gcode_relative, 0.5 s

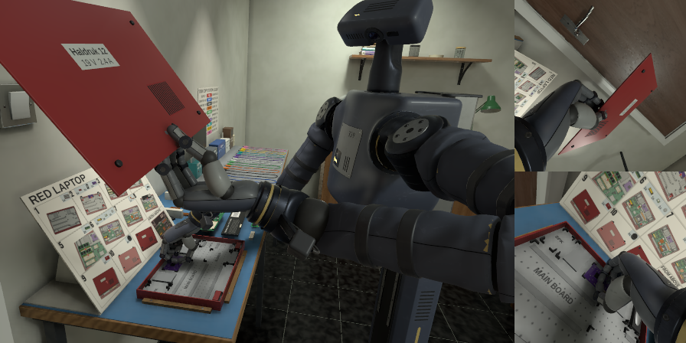R 539 -66 9, 1 0 -100, 100 -2 1, 0, tips 18 38 107, 20 51 107, 6 43 74, -10 40 66, -21 39 59. L 481 321 444, 49 -14 86, -87 3 50, 0, tips 15 -41 124, 21 -53 125, 4 -50 125, -11 -47 118, -28 -53 108. Base. Camera 416 723 522, -11 -95 -29, -99 10 4

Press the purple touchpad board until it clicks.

T1 G91 G1 X0.0 Y-0.7 Z-5.8
T1 M100 (thumb) 3.4 21.0 -16.1
T1 M100 (index) 4.2 -19.4 -15.7
T1 M100 (middle) 0.0 0.0 -3.1
T1 M100 (ring) 0.1 0.2 -2.6
T1 M100 (little) 0.2 0.0 -2.7
